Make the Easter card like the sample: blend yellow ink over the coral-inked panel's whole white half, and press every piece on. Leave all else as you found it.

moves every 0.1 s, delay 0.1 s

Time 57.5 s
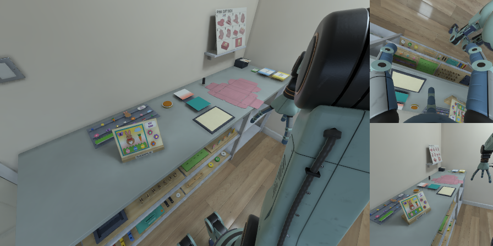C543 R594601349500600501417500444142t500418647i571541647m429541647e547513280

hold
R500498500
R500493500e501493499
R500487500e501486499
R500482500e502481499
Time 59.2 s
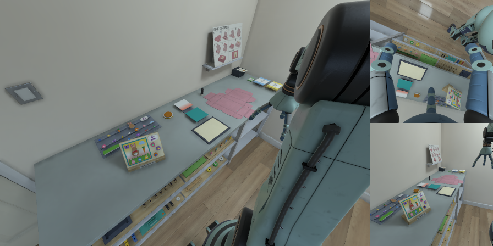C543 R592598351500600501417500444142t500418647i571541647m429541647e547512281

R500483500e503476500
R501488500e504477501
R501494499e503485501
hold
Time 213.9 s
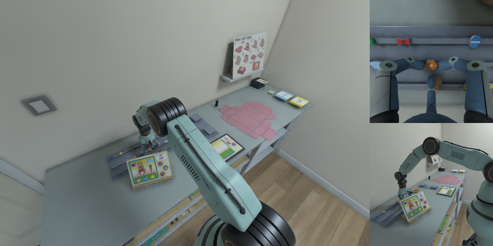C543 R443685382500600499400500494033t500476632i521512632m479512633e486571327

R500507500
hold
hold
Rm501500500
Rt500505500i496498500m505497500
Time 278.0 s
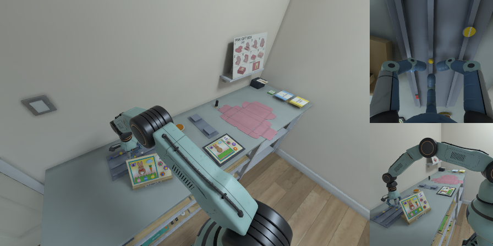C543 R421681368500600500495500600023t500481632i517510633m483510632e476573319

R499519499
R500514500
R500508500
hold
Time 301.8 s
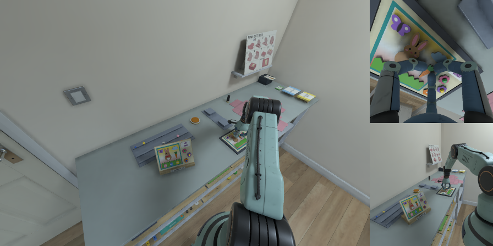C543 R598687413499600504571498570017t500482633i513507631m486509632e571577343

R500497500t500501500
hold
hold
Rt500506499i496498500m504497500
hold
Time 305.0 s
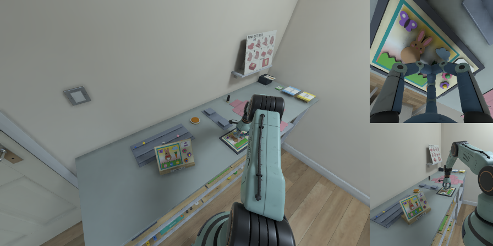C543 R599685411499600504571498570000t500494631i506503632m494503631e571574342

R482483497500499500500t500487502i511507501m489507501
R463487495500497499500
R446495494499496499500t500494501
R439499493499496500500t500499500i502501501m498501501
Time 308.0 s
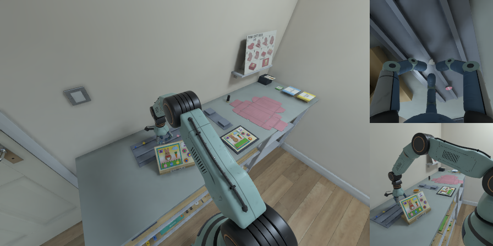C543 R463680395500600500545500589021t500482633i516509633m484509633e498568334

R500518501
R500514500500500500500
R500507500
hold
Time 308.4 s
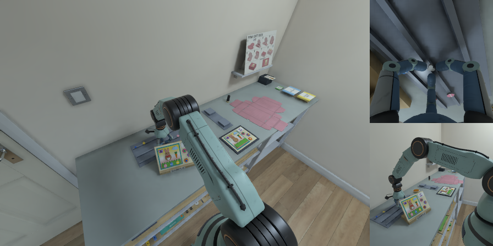C543 R463687395501600500546500589021t500482633i516509633m484509633e497572335

R500500500
hold
Rt500506500i495497500m504497500
hold
Rm504497500
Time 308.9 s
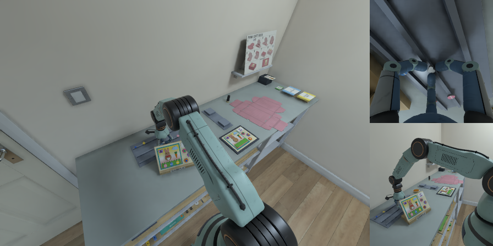C543 R463687396501600500546500589014t500486633i513508633m487508633e497572335

Rt500504500i495497500m505497500
Rt500499500i495497500m505498500
Rt500499500m501500500
Rt500502498i497498497m503498497
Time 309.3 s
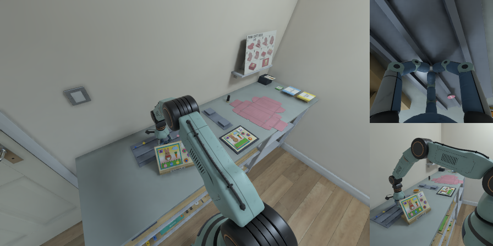C543 R463687396501600500546500589008t500487633i509505634m489506633e497572335

Rt500505497i495497495m505497495
hold
R500499500
R500498500i494497496m506497496
R500496500t500505498i494496495m507497496
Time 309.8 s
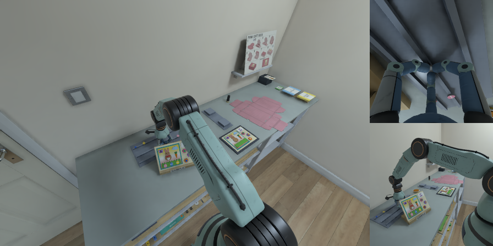C543 R463687396501600500546500589008t500488632i509505633m489506633e497572335

R501493500t500505497i493496494m508496495
R506486500
R515481501
R533485502
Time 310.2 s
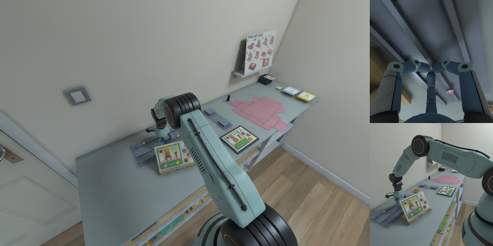C543 R467681396501600500546500589007t500488632i509506633m489506633e500567334

R550494502
R559499503
R560500503
R561500503500499500500
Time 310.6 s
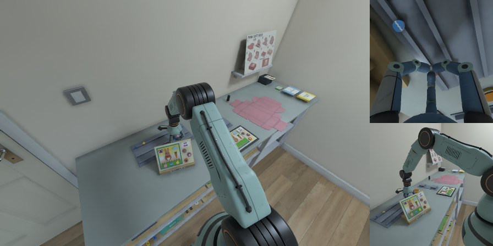C543 R490680397500600500546500589007t500488632i509506633m489506633e512559336

R561500503t500506496i492496494
R561500503
R561500503m509496494
R560499503
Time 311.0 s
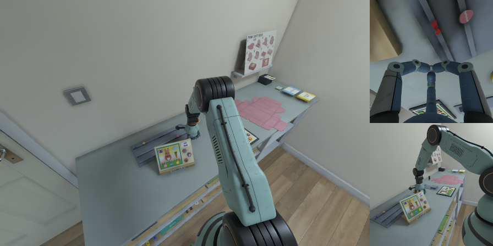C543 R518680398500600500545500589007t500488632i509506633m489506633e526555337

R561500503
R560500503
R561501503499499499500
R561500503
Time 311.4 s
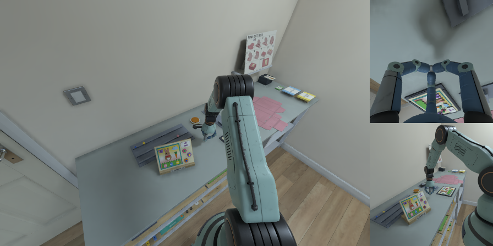C543 R545680400500600500544500590007t500488632i509506633m489506633e541555339

R560500503
R561500503
R560500503
R558500503
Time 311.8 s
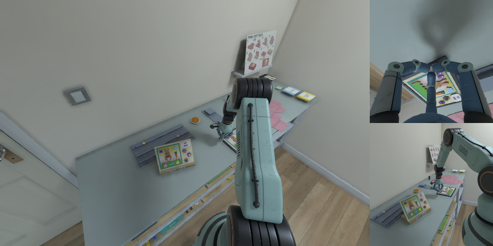C543 R575679401500600500544500590007t500488632i509506633m489506633e556558339

R554501503
R541505502
R526509501m509497494
R512506501
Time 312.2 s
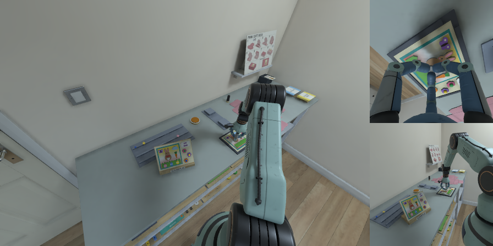C543 R591681402500600500544500590007t500488632i509506633m489506633e566563339

R503502500501499500500
hold
R499500500
hold
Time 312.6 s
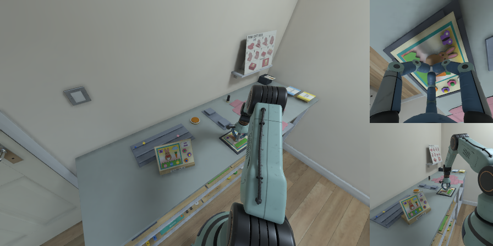C543 R591682402500600500543499590007t500488632i509506633m489507633e566564339

hold
hold
R499506500499500500500
R499512501
R499513501
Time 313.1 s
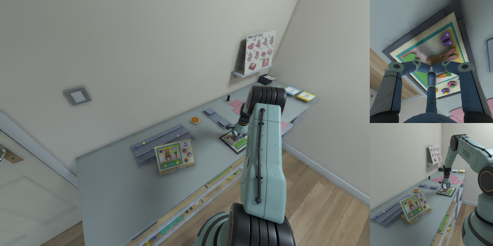C543 R591685402500600499543500590007t500488632i509506633m489507633e567566340

R500510500
R500504500
hold
hold
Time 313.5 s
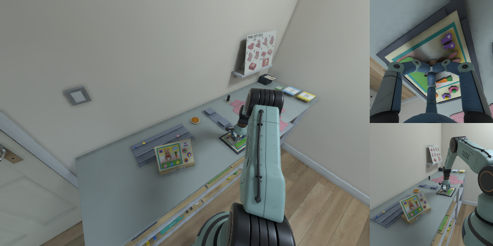C543 R591687402500600500543500590007t500489632i509506633m490507633e567568341

Ri492496494
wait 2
Rt500503498i496498497m505498497
Rt500499500i499500500m501500500
Rt500498500i502501500m498501500
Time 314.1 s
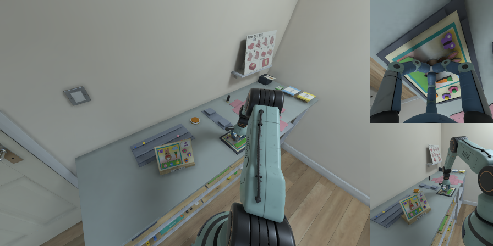C543 R591687402500600500543500590008t500488632i510506633m489507633e567568341

Rt500495500i504502500m496502500
Ri504502500m496502500
hold
Ri503502500
hold
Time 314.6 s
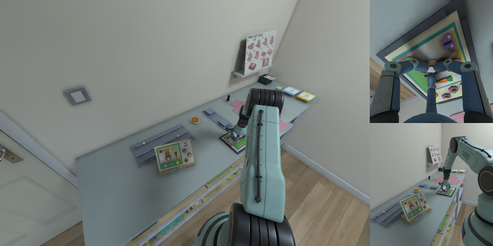C543 R591687402500600500543500590016t500484632i513508633m486509633e567568341

R500498500
R500494500
R500493500
hold
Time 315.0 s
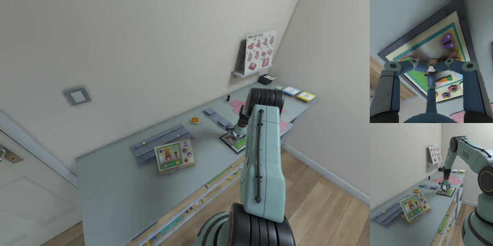C543 R591685402500600500543500590018t500484632i515509633m485509633e566566340

Ri500499500
hold
hold
Rt500505501i495497500m505497500
hold
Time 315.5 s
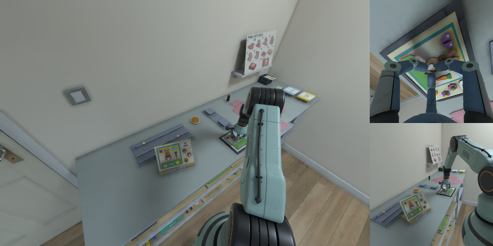C543 R591685402500600500543500590017t500484632i514508633m486508633e566566340

hold
Rt500505500i495497500m505497500
Rt500505500i495498500m505497500
Rt500505500i495498500m505497500
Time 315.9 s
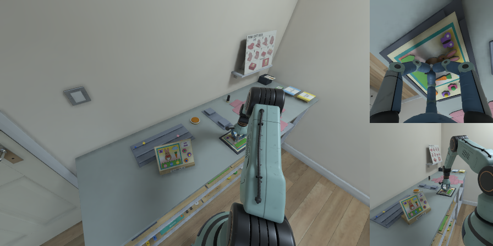C543 R591685402500600500543500590003t500491633i508505633m492505633e566566340

Rt500505499i495497499m504497499
Rt500504497i495497496m506496496
R500502500t500503498i496497497m505497497
R500505501t500504497m505497496
R500506501i495498497
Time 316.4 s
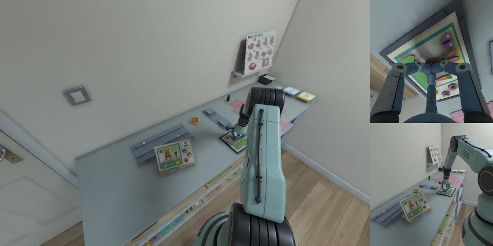C543 R591686402500600500543500590000t500493633i507504634m494504634e567567341

R500506500i495498497
R500506500
Rt500508495i489494492m510494492
R500506500t500512491i483491486m516491486
Rt500514490i481490484m519490484
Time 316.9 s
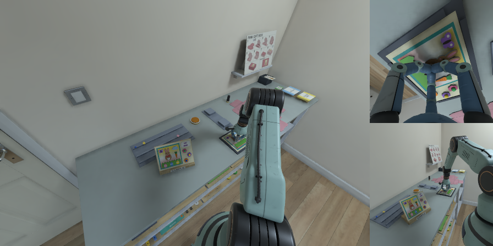C543 R591686402501600500543500590000t500494632i507503632m494503632e567567341

hold
R499502500m517490485
R499497500
R500495500
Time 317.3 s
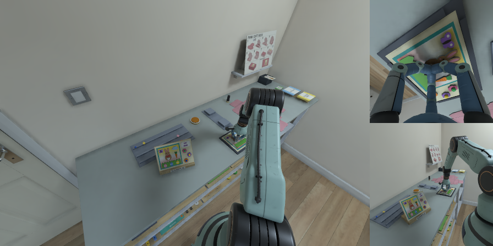C543 R591685402500600500543500590000t500495632i506503632m495504632e566567340

R500495500
hold
R500500500
hold
hold
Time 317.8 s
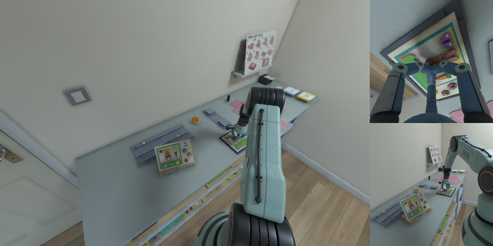C543 R591685402500600500543500590000t500495632i506503632m495504632e566566340

R500498500t500512491
R498495500t500505494i489494490m510494490
R491489500500499500500t500494499i502502497m498502497
R480485499500497500500t500485502i511507500m489507500
R460489499500494500500t500486502i512508501m488508501
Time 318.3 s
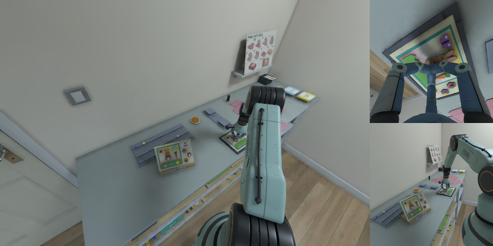C543 R588681402500600500542500591000t500492630i507504631m493504631e563562339

R444497498500492500500
R436500498500491500500t500497500m495503501
R435500499500490500500m498500501
R436500498499490500500i500499500
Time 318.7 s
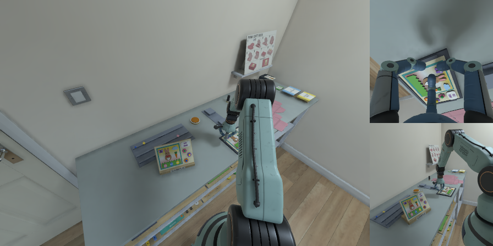C543 R564679401501600500531500595025t500479633i518511633m483511632e549557339

R436500498500491501500i499499500m500499500
R435500498500491501500t500501500m501499500
R434500498500490501500
R436500498500490501500
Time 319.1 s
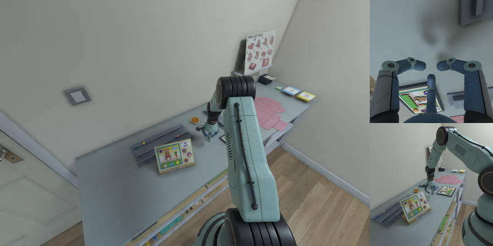C543 R535679401501600500516500599024t500480633i517510633m483510633e533556339

R436500499500490500500
R437500499500490500500
R439500498500491501500
R451501498500493501500
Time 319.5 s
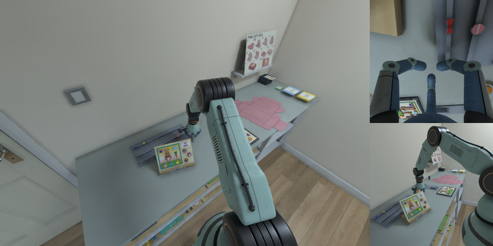C543 R506679400501600500501500600023t500480633i517510633m483510633e518558337

R466501499500495501500
R483500500
hold
R500500500500500500500
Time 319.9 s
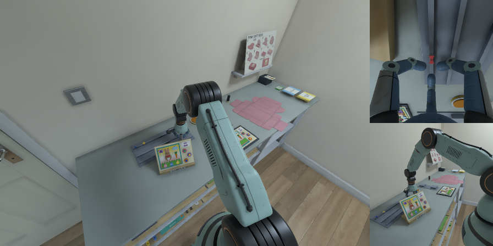C543 R494679400500600500495500600023t500480633i517510633m483510633e513560337

hold
hold
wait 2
R501509500500499500500
R501517500
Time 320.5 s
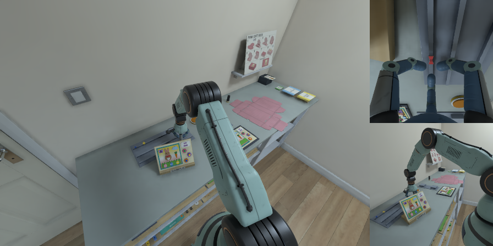C543 R494680400500600500495500600023t500480633i517510633m483510633e513561337

R501518501500499500500
R500513501
R500507500
hold
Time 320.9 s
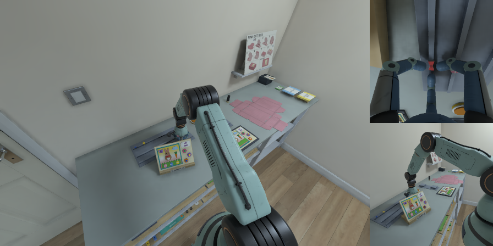C543 R494687400500600500493500600023t500480633i517510633m483510633e513565339

hold
Rt500505500i496497500m504497500
hold
Ri496497500m505497500
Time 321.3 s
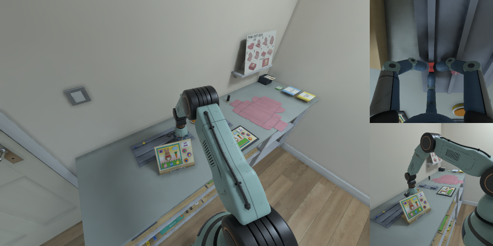C543 R494687400500600500493500600016t500485633i514508633m486508633e513565339

Rt500504500i495498500m505498500
Rt500504500i495498500m505498500
Rt500504500i495498500m505498500
Rt500505500i495497500m505497500
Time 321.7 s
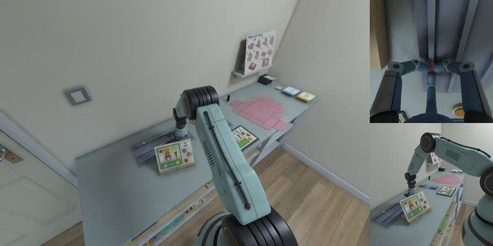C543 R494687400500600500493500600007t500488633i510506633m490506633e513565339

Rt500500499i500499499m501499499
Rt500503497i496497496m505497496
Rt500506494i492495492m509495492
Rt500506496m508495494
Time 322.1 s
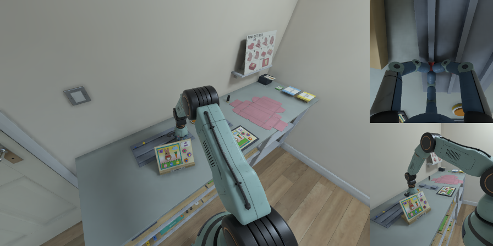C543 R494687400500600500493500600006t500488633i510506633m491505633e513565339

hold
R500498500i492495494m507496495
R500496500i493494494
R502493500
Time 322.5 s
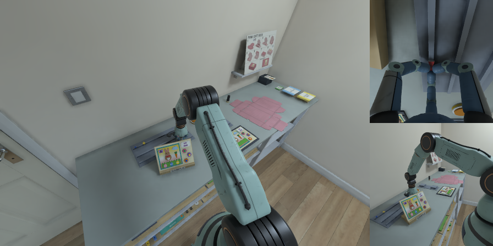C543 R494686400500600500493500600005t500488633i509506632m492505632e513564339

R510490501
R522488502
R541492502
R556497503
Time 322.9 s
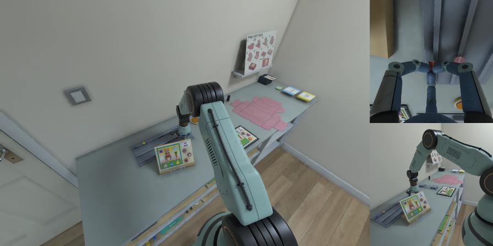C543 R504682400500600500493500600005t500488633i509506632m492505632e519560338

R562500504
R563501504499500500500i494493494m505497496
R564500504
R564500504
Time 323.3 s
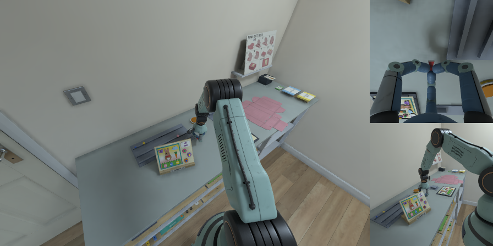C543 R532682402500600500493500600005t500488633i509506632m492505632e534558340

R563500504
R563500504
R564500505t500507495i494492494
R564500505500499500500
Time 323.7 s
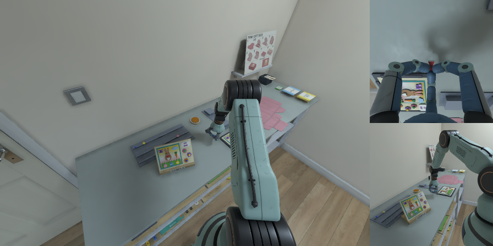C543 R560682404500600500493500600005t500488633i509506632m492505632e549560341

R563500504m505497497
R560501503
R549500503
R534500502i494491494
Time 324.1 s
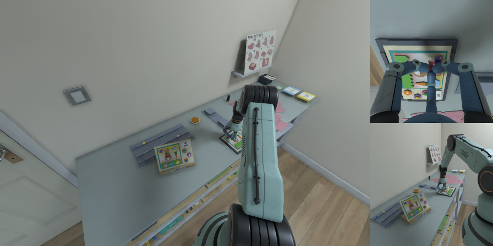C543 R586682405499600499492500600005t500488633i509506632m492505632e563566341

R517500502
R505500501
hold
hold
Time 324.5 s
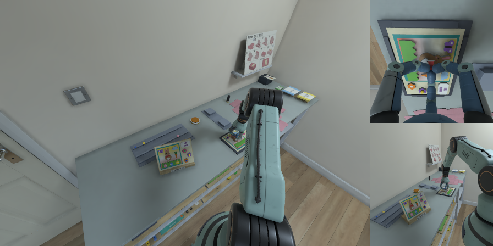C543 R590682406500600500492500600005t500488633i509506633m492505632e566567341

hold
hold
Ri495491494m504498498
hold
hold
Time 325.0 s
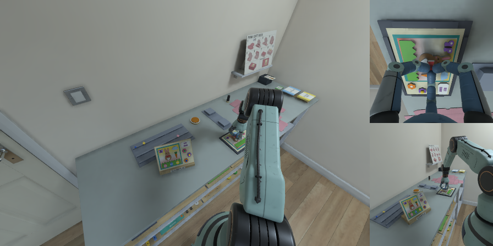C543 R590682406500600500492500600005t500488633i509506633m492505632e566567341

R500505500
R501509501501501499500
R501510501
R500508500500500500500
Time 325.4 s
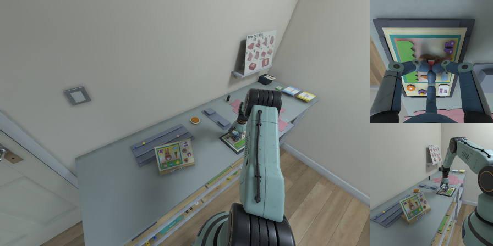C543 R591685406501600500493500600005t500488633i509506633m492505633e566569342

hold
R500501500
hold
hold
Rt500506496i495494496m502499499
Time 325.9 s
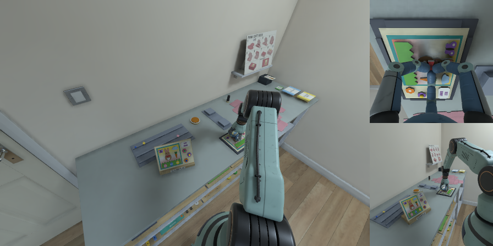C543 R591686406500600500493500600005t500488633i509506633m492505633e566570342

Rt500502499i499498499m501499500
Rt500499500i501500500m499501500
Rt500496500i503502500m497502500
Rt500494500i505503500m495503500
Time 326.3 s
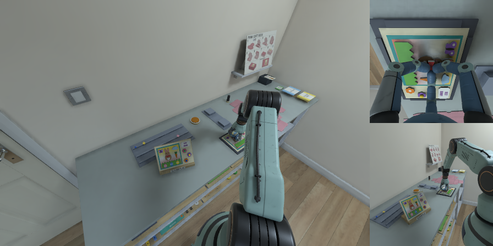C543 R591686406500600500493500600007t500487633i509506633m492505633e566570342

Rt500493500i505503500m494503500
Ri504501500
Rt500497500
Rt500498500
